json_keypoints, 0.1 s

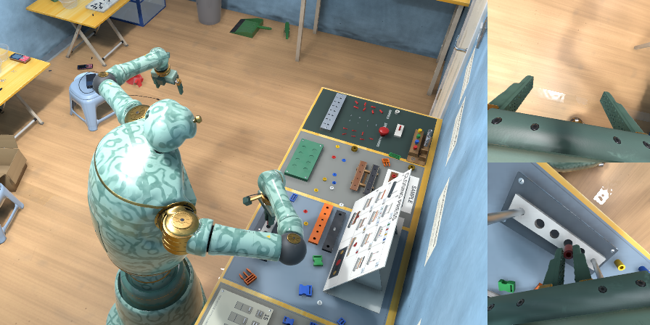R 440 -96 69, 1 0 -100, -9 100 -1, 15. L 290 734 98, 17 19 -97, 73 -68 0, 110. Base. Camera -25 -1032 1479, 25 64 -73, 93 -35 1
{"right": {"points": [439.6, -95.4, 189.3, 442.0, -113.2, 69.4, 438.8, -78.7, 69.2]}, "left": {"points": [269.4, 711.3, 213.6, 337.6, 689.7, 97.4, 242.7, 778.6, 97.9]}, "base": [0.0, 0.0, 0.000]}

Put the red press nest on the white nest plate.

{"right": {"points": [438.5, -96.2, 186.8, 440.3, -106.8, 66.9, 438.4, -86.9, 66.8]}, "left": {"points": [269.4, 711.2, 213.7, 337.6, 689.6, 97.5, 242.7, 778.4, 98.0]}, "base": [0.0, 0.1, 0.000]}
